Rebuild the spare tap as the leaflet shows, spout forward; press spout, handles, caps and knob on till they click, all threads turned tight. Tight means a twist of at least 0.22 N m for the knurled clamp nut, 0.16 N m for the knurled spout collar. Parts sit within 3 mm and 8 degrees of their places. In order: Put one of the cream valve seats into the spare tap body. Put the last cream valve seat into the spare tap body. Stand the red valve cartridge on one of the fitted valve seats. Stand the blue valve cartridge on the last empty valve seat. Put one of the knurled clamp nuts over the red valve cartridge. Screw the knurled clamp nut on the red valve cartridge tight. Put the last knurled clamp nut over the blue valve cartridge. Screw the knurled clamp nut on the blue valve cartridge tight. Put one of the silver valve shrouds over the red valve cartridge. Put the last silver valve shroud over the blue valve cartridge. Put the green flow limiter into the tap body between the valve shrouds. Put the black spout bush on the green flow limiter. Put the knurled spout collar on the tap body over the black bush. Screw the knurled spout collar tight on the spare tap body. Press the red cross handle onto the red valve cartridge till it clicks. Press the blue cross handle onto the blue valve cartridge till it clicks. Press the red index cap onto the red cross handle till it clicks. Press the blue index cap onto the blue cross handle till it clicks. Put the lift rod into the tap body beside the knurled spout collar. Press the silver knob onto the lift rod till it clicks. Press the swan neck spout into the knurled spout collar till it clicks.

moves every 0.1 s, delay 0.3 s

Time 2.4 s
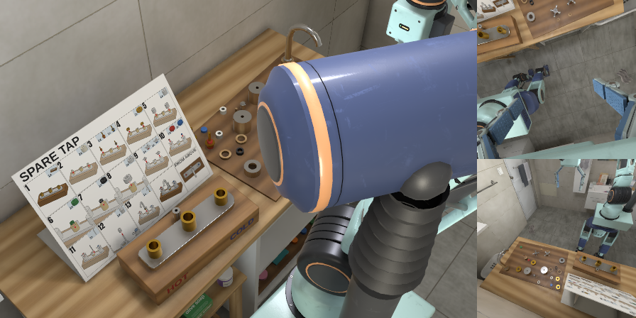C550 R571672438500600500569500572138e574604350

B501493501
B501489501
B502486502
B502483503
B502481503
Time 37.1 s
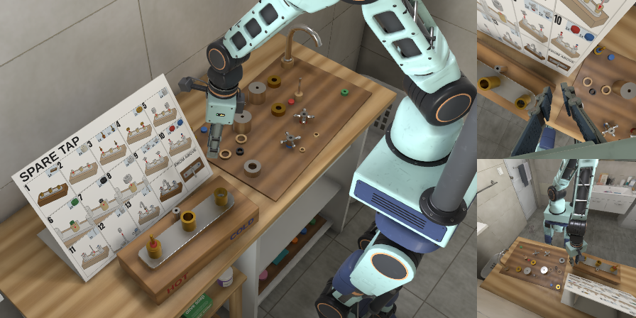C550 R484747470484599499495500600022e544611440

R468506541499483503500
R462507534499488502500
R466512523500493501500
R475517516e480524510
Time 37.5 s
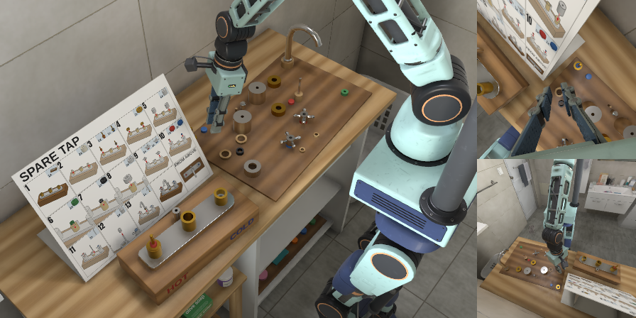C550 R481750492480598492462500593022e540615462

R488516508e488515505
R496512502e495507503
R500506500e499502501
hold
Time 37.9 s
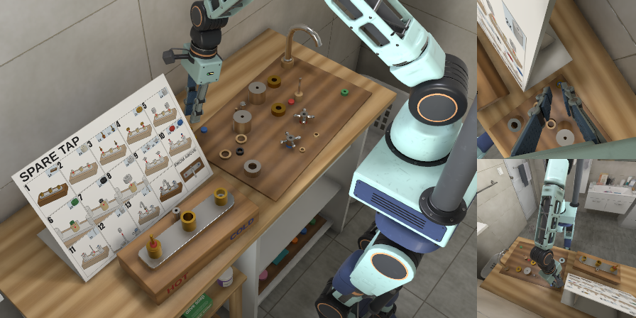C550 R467755504480597488451501587022e530627471

R500500500500500501500
hold
hold
R500509498
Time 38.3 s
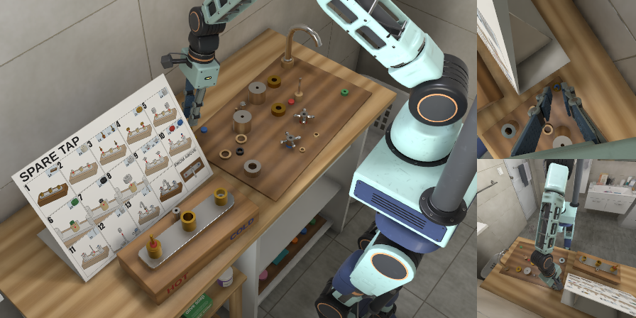C550 R466758504479597488451500587022e529629471

R499518496
R499523497
R499521499
R500516500
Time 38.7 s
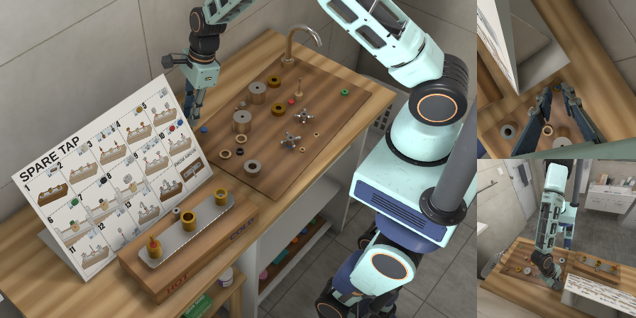C550 R466760504479597488451500587022e529629472

R500511500
hold
R500501500
hold
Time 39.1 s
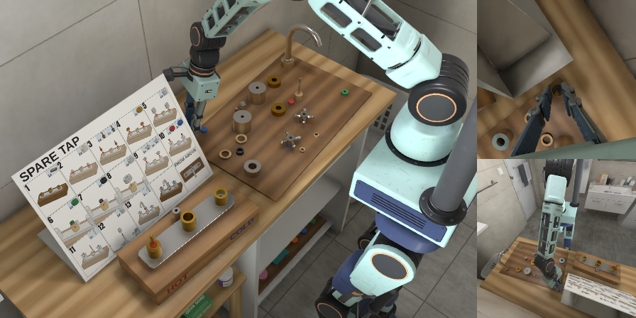C550 R466769503479597488451500587022e526634475

R500500500500500500478
hold
hold
hold
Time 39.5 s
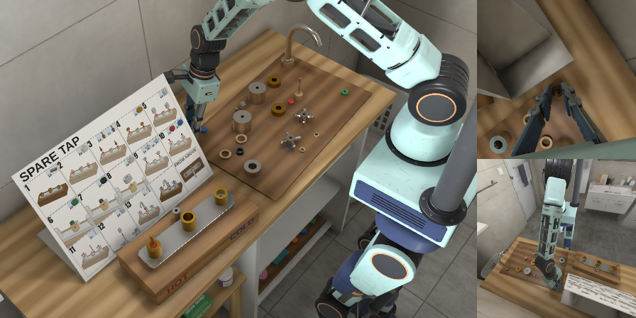C550 R466770503479597488451500587022e525635475

hold
hold
hold
hold
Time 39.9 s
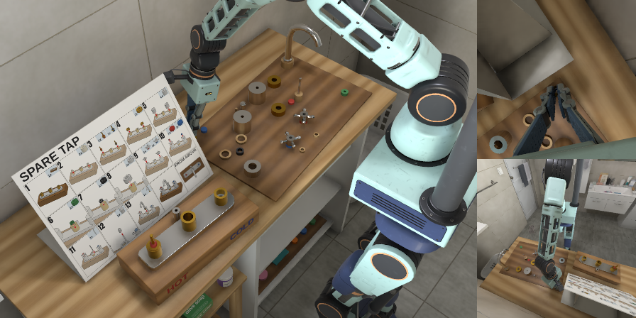C550 R466770503479597488451500587007e525635475

R503488499
R508476496500501500500
R521471488500507500500e518470482
R534474480500514500500e524464476
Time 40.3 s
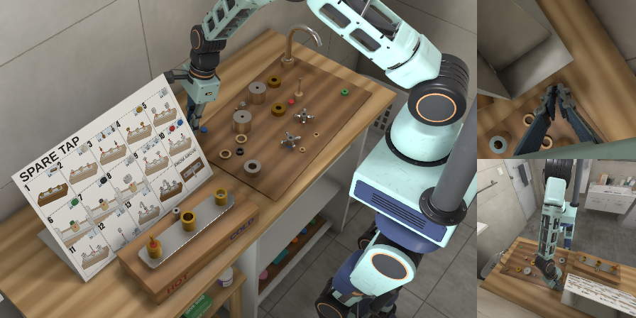C550 R466770503479597488451500587006e525635475

R540478474500522499500
R538481469499528499500
R530482462499532499500
R521482456499533499500
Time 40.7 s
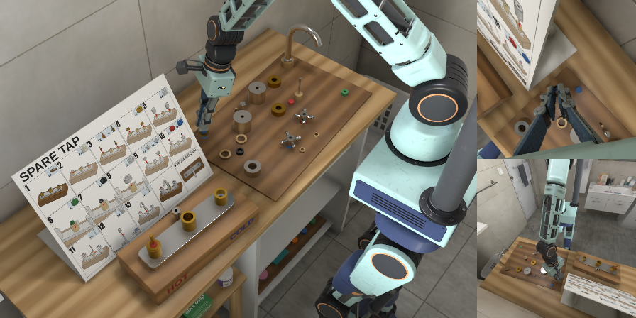C550 R475759498477597491461499592006e533623469

R512483453500532499500
R505484454500530499500e518491446
R500484455499529499500e517496449
R497485457499529499500e516501449
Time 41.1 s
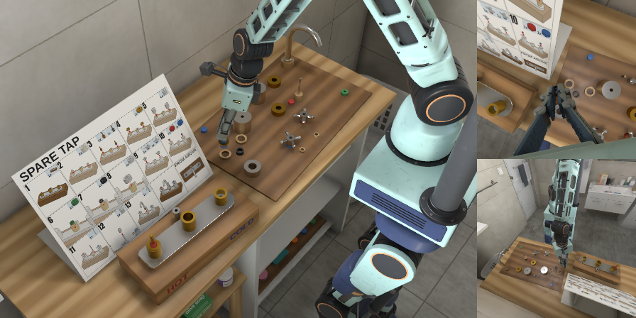C550 R489749480475597503512500599006e546610452

R495485454500528499500e517505449
R495485453501524499500
R496490455500519500500
R497501463500511500500
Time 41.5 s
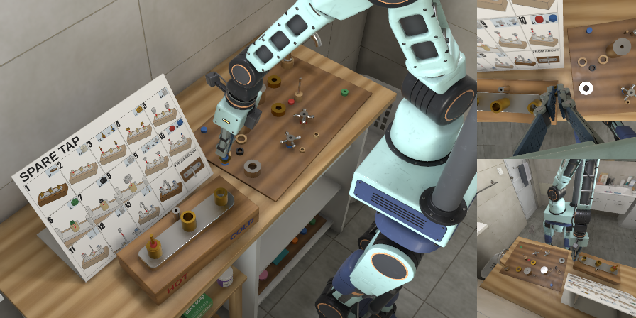C550 R489742460480597512554500584006e554607429

R497509477
R498512489
R500509498
hold
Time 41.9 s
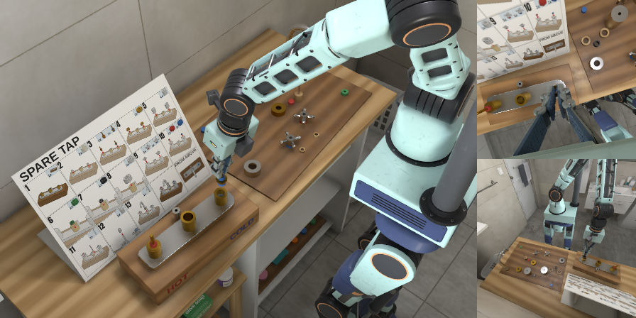C550 R488739444483597518571499570006e560611410

R500501500
hold
hold
R499501500
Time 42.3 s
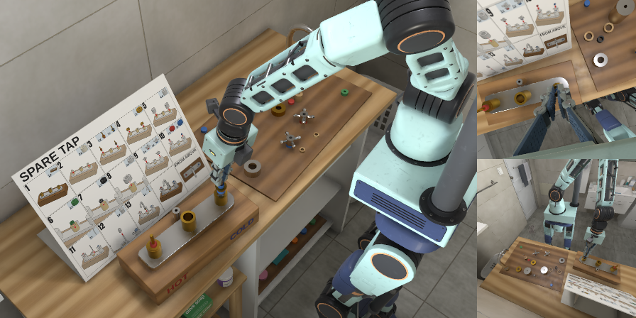C550 R488743442483597517572500570006e558613409

R499502500
R499503500
R499503500
R500503500
R500504499
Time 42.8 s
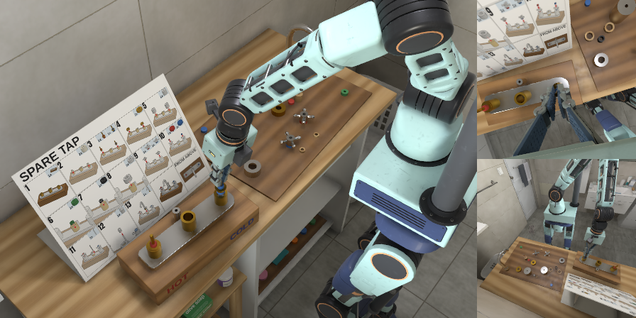C550 R487744442483597517571500570006e557614409

hold
hold
hold
R500504500
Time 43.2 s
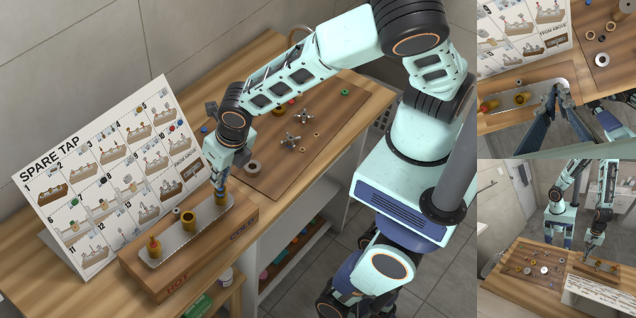C550 R487745442483597517571500570006e556614408

R500508500
R500508499
R500505499
R500503499
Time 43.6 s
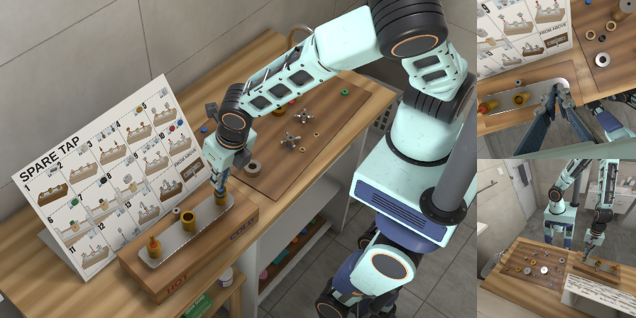C550 R487746442483597518571500570006e556615408

R500502500499500500513
hold
hold
R500500500
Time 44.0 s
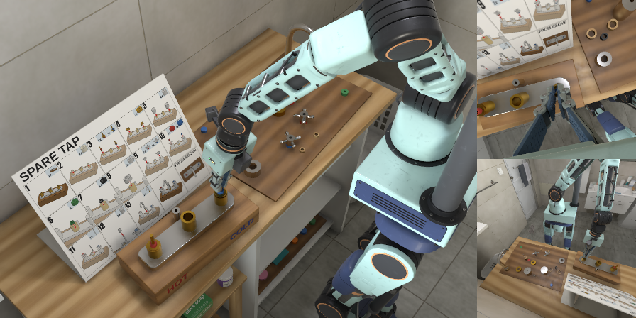C550 R487749442483597518571499570006e554616408

hold
hold
R500488500
R501476504
R503477520500501500500
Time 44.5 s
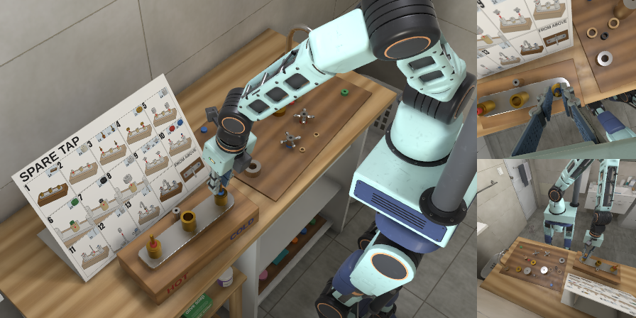C550 R487749442484597517571500570019e554616409

R505486538500501500537
R506496549499501499500e492493525
R508504551499502498500e484498526
R507509550499503498500e480500529
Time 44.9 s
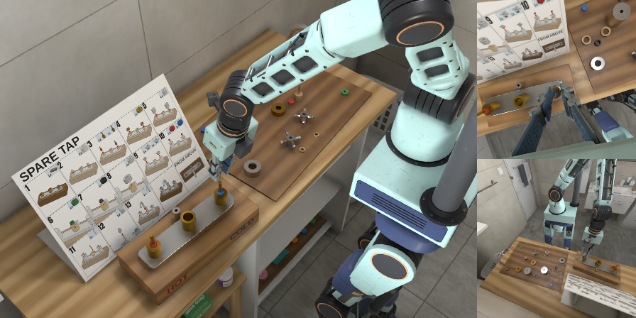C550 R488741447483597517572500570019e558612411

R507510551498504498500e479502532
R508510552497504498500e479504533
R509509551497503498500
R511509550498504498500
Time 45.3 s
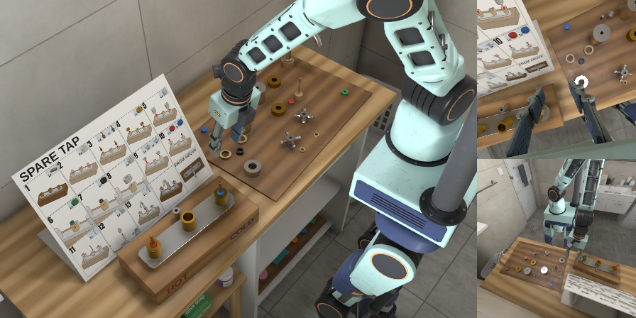C550 R491743470486598515574500567057e552610424

R512510550498504498500
R513510549498504498500
R514509549498504498500
R516509549497504498500
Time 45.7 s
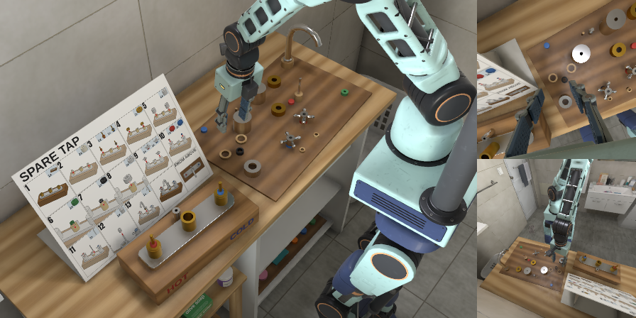C550 R495747492491599511578500563056e543612439

R518510549497504498500e488514535
R519510548498504498500e490515533
R520509547498503498500e492515534
R521509547498503499500e494516536
